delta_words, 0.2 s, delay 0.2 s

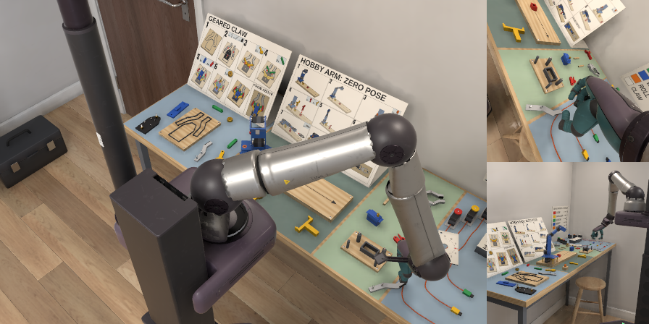R 384 1160 719, 0 100 0, 12 0 99, 14, tips 17 27 107, 17 67 108, 6 44 74, -10 40 66, -21 39 60. Base. Camera 1248, -2 72 70, 100 3 0

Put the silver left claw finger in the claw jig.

R down 61 near 1 close 1t500500500i499500500m500500500r500500499l500500500 B500500500
